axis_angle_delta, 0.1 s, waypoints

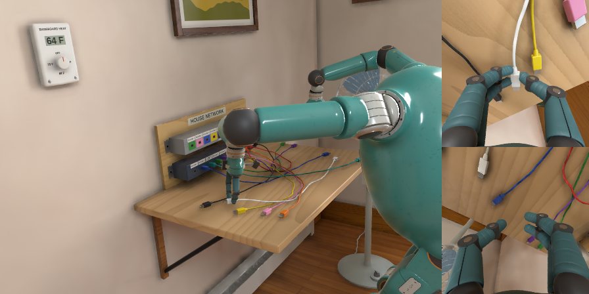R 518 -302 124, 10 -7 -99, 72 69 2, 29, tips 0 -24 146, 12 23 147, -12 23 146. L 472 317 40, 9 8 -99, -77 64 -2, 8, tips 0 14 145, 12 -11 146, -12 -13 147. Base. Camera -325 1172 553, 67 -69 -27, -73 -68 -9

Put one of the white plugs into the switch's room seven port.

right position: 0.0 0.0 0.0; rotation: 0.12 -0.34 0.93 0.2; gripper: 3.0; thumb: 0.0 -0.1 0.0; index: 0.0 0.1 0.0; middle: 0.0 0.0 0.0
left position: -1.7 2.0 -0.1; rotation: -0.02 0.10 -1.00 0.8; gripper: 0.0; thumb: 0.0 -1.6 -0.7; index: 0.0 1.1 -0.5; middle: 0.0 1.5 -0.6
base: 0.3 0.0 -2.2
